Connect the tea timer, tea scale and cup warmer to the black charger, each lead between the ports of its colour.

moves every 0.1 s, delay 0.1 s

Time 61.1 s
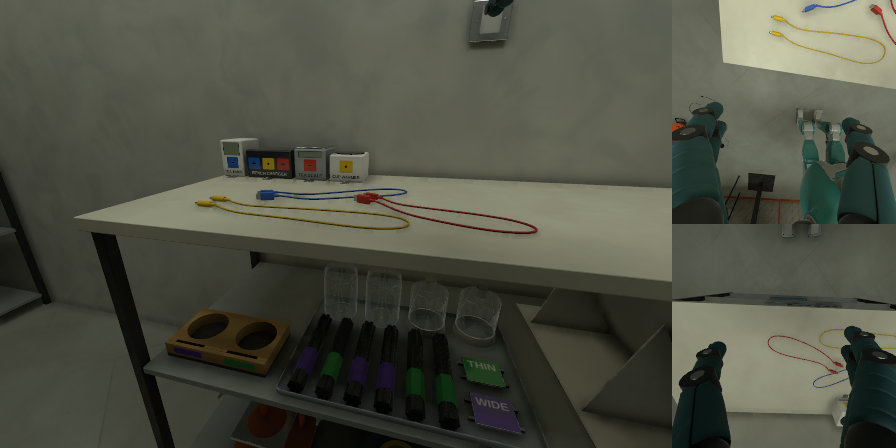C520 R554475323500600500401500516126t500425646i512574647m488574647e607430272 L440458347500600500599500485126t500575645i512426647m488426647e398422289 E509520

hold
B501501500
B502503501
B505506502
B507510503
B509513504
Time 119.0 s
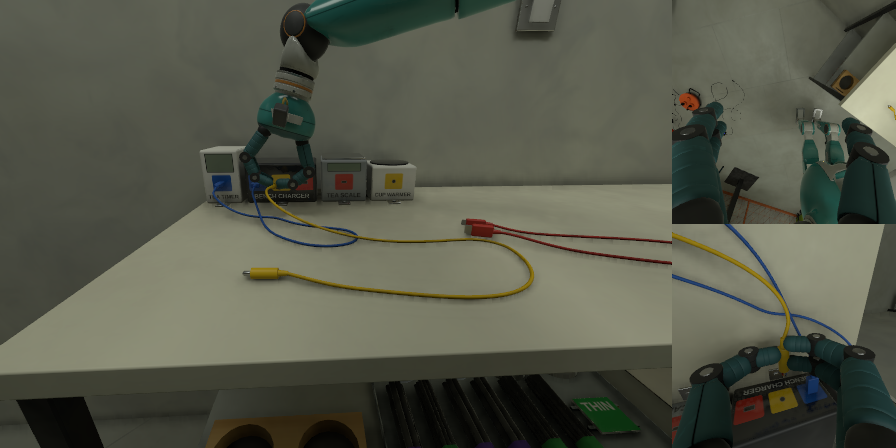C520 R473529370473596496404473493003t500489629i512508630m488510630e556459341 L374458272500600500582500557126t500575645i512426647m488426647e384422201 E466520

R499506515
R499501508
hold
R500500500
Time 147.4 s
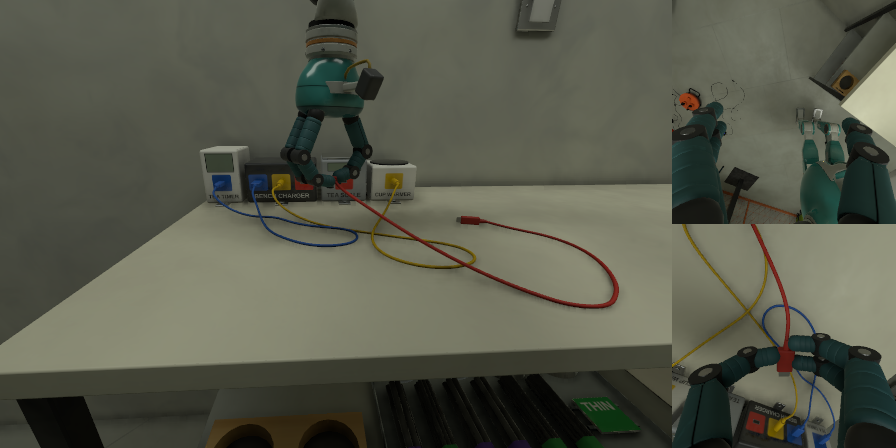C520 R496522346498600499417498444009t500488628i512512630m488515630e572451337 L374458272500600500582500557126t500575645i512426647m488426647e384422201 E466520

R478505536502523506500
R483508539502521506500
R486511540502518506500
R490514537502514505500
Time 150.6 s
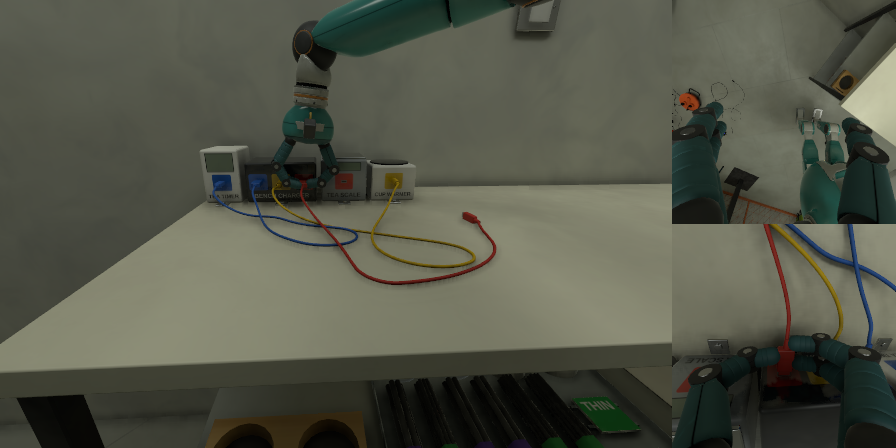C520 R484532384488599505402489483008t500488628i512512630m488514630e553461342 L374458272500600500582500557126t500575645i512426647m488426647e384422202 E466520

R501500510
R501500510
R500500506
R500500503
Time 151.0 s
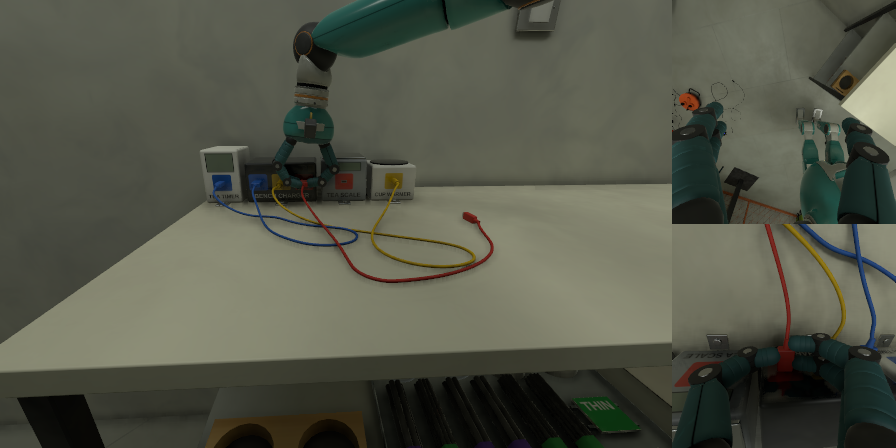C520 R484532386488599504402489483008t500488628i512512630m488515630e552462342 L374458272500600500582500557126t500575645i512426647m488426647e384422202 E466520

R500500501
R500500500
R500500499
hold
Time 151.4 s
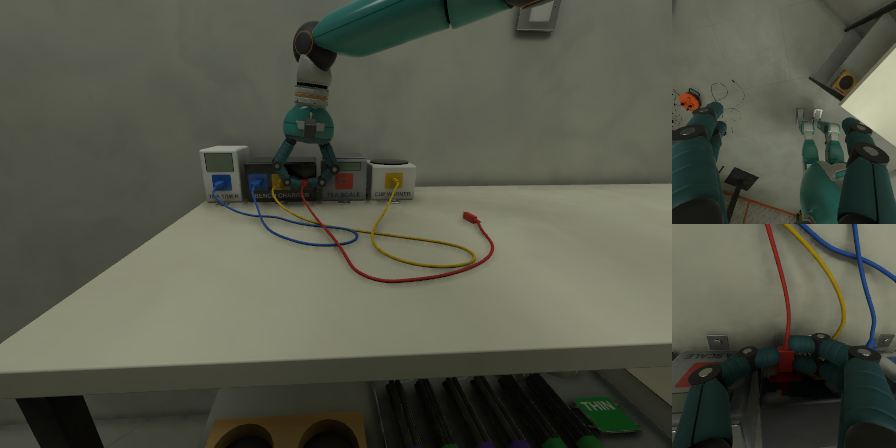C520 R484532386487599505402489483008t500488628i512512630m488515631e553461342 L374458272500600500582500557126t500575645i512426647m488426647e384422202 E466520

hold
R500500499499500500500
hold
hold
R500500500t500511494i500491495m500488494
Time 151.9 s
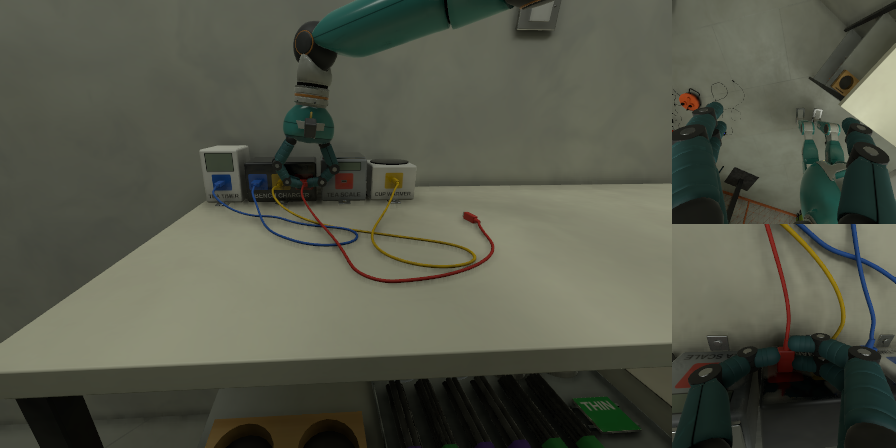C520 R484532385487599504402488483008t500488628i512512630m488515631e553461342 L374458272500600500582500557126t500575645i512426647m488426647e384422201 E466520

Rt500504498i500497498m500494497
Rt500496501i500504500m500501499
Rt500494502i500506501m500503500
Rt500493502i500506501m500503500
R500500501t500495501
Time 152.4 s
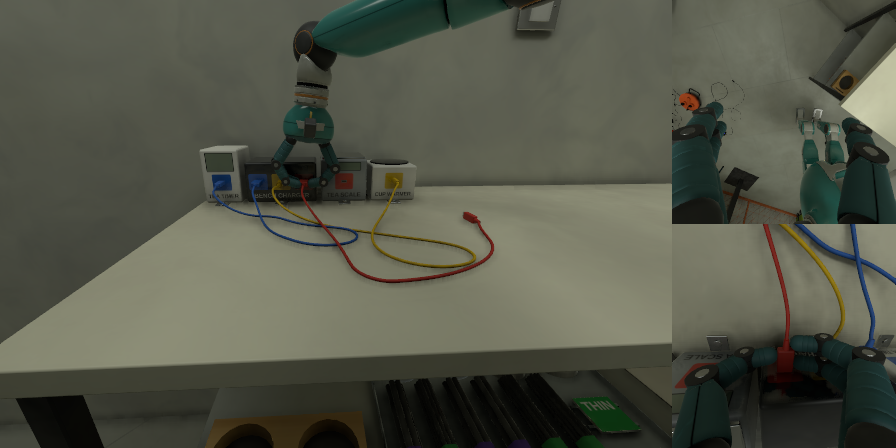C520 R484532385487599504402488483016t500484629i512515630m488517631e553462342 L374458272500600500582500557126t500575645i512426647m488426647e384422201 E466520

Rt500498500i500502500
hold
R500499499t500501500
R500492498
R500484495500500499500t500505500i500496500m500496500
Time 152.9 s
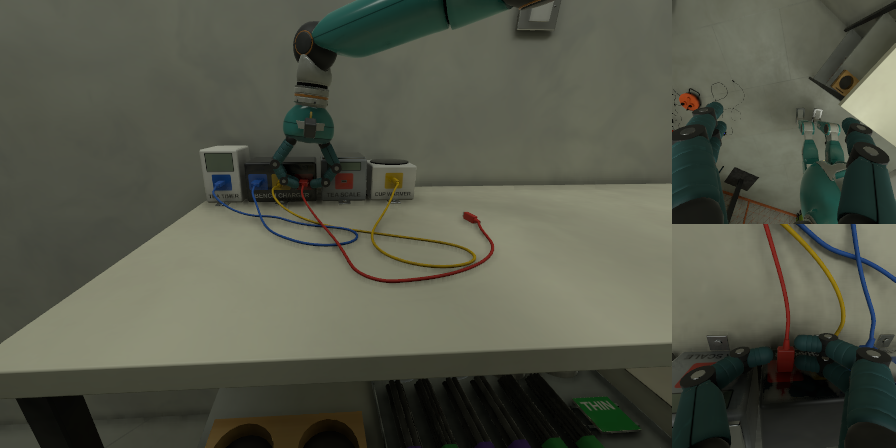C520 R484532385487599504402488483021t500481630i512518631m488518631e553461342 L374458272500600500582500557126t500575645i512426647m488426647e384422202 E466520

R500478485499500496500t500505500i500495500m500495500
R504477475497501494500i500495500m500495500
R520480471497501493500t500503500i500495500m500495500
R539486473497500494500t500503500i500496500m500496500e534485493
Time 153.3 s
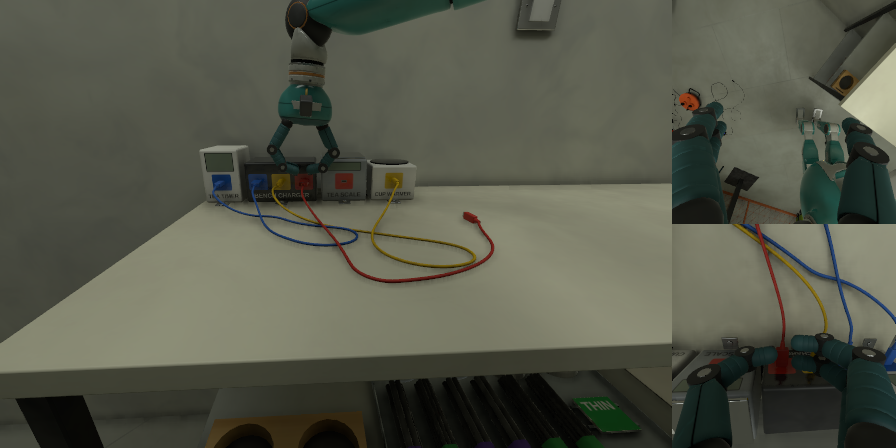C520 R485524379492600503402493484012t500485630i512514631m488514631e554457341 L374458272500600500582500557126t500575645i512426647m488426647e384422201 E466520

R553492482497500497500t500503500e548487488
R560496490498501501500t500501499i500498499m500498499e555490483
R564499495498501502500t500504497i500495498m500495498
R564500496499500502500t500501499i500499499m500499499
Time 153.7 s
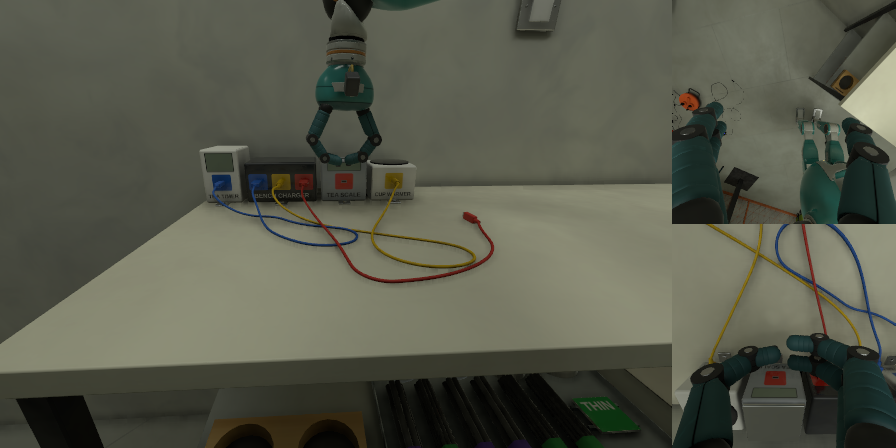C520 R506519371497600500401497485005t500488630i512510631m488510631e574451336 L374458272500600500582500557126t500575645i512426647m488426647e384422201 E466520

R564500496499500502500t500503499i500497499m500497499
R562502496499500502500t500499502i500502501m500502501
R558507497499500502500
R552513497m500502501
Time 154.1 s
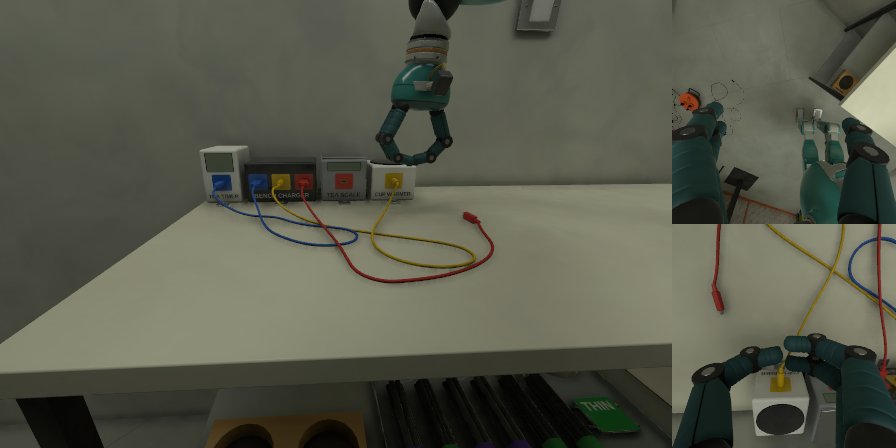C520 R533520369493600499401493485001t500490628i512508629m488508630e596449324 L374458272500600500582500557126t500575645i512426647m488426647e384422201 E466520

R539518498500500501500
R527521499
R517519499
R510514499
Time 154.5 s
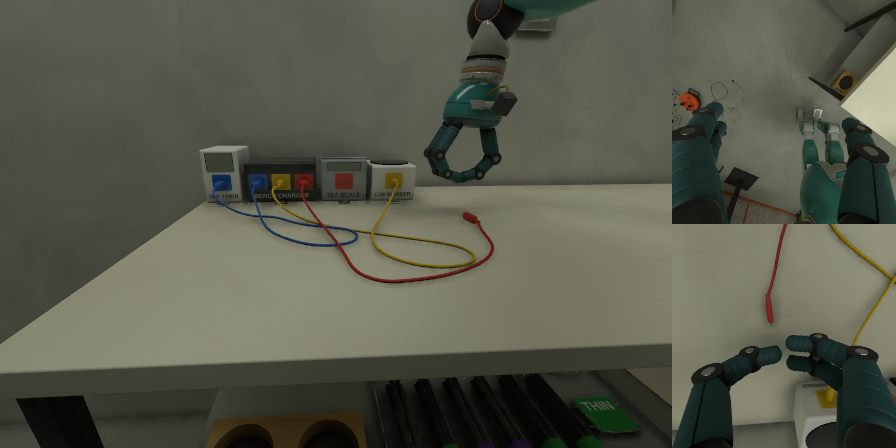C520 R551527368491600499401491485004t500489630i512510630m488510630e605448315 L374458272500600500582500557126t500575645i512426647m488426647e384422201 E466520

R505507500
hold
hold
hold
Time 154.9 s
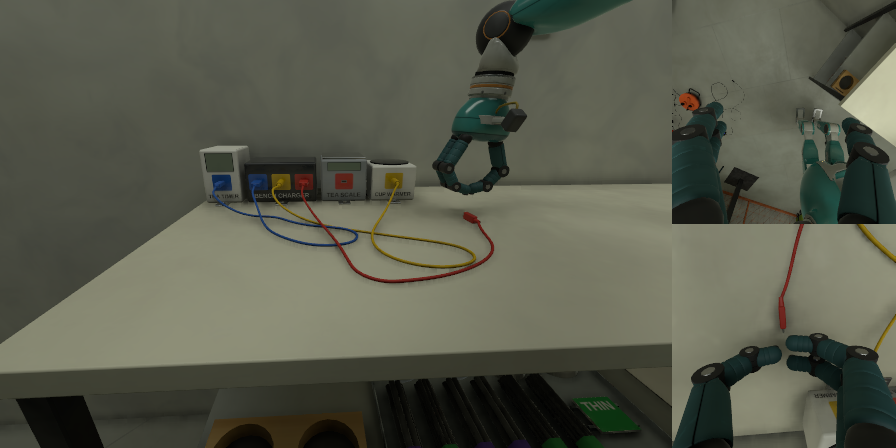C520 R554531368491600499401491485004t500489630i512510630m488510630e605448315 L374458272500600500582500557126t500575645i512426647m488426647e384422201 E466520

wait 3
R501504496499500503500
R502508493499500506500
R503510490499500508500
R503511489499499509500
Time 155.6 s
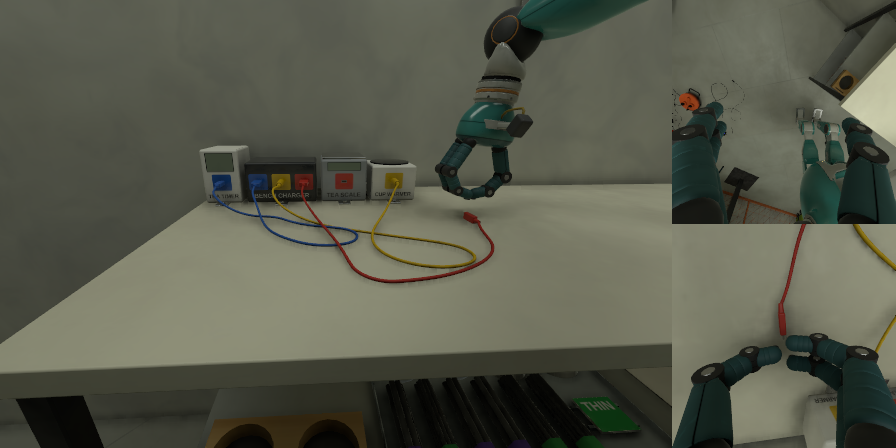C520 R555533366486599498402486485004t500489630i512510630m488510630e607448313 L374458272500600500582500557126t500575645i512426647m488426647e384422201 E466520

R504511489498499508500
R502509491499499507500
R501508495
R500507498
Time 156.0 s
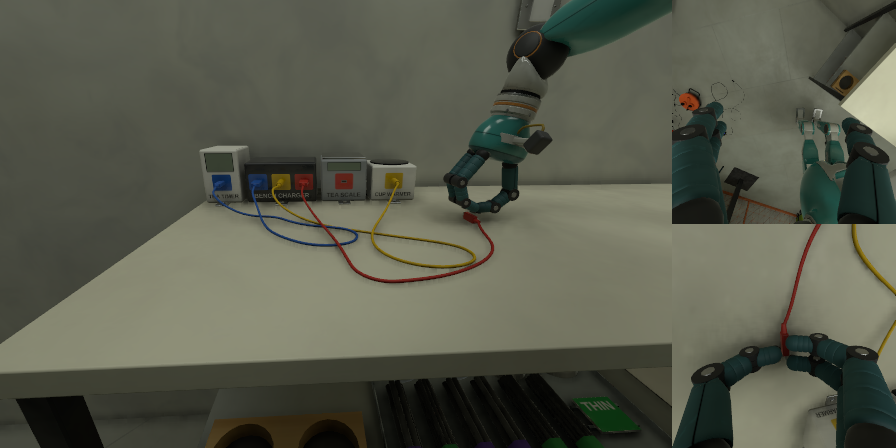C520 R555537362475597496405474484004t500489630i512510630m488510630e609447310 L374458272500600500582500557126t500575645i512426647m488426647e384422201 E466520

R499505500
R499502500
R497502500
R496502500499500500500
